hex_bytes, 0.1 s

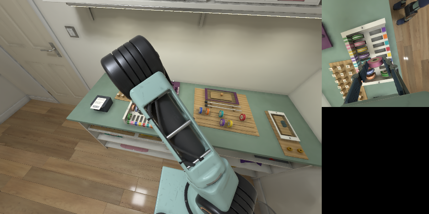R -127 622 489, 2 100 9, -19 9 -98, 52. Base. Camera 1564, 0 78 63, 100 0 0

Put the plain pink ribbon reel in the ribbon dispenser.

71784380B800800800B24800800800
